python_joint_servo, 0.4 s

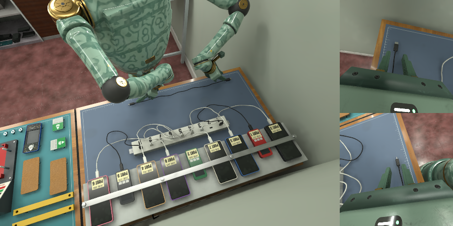R joints 79 7 -124 105 133 -120 79, 228 -147 55, -28 -65 -71, -92 40 0, 29. L joints 75 38 -116 111 86 -130 21, 396 302 56, 27 65 -71, 92 -40 -1, 32. Torso joints 389. Base. Camera 736 -320 832, -38 28 -88, 61 79 -1
right.servo_j([1.383, 0.117, -2.158, 1.834, 2.320, -2.086, 1.373])
right.gripper.move(0.029)
left.servo_j([1.306, 0.661, -2.018, 1.942, 1.494, -2.272, 0.366])
left.gripper.move(0.032)
torso.move(0.389)
base.move(0.000, 0.000, 0.000)

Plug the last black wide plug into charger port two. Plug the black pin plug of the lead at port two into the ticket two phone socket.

right.servo_j([1.329, 0.154, -2.168, 1.852, 2.253, -2.107, 1.380])
right.gripper.move(0.019)
left.servo_j([1.274, 0.690, -2.006, 1.883, 1.407, -2.188, 0.278])
left.gripper.move(0.023)
torso.move(0.390)
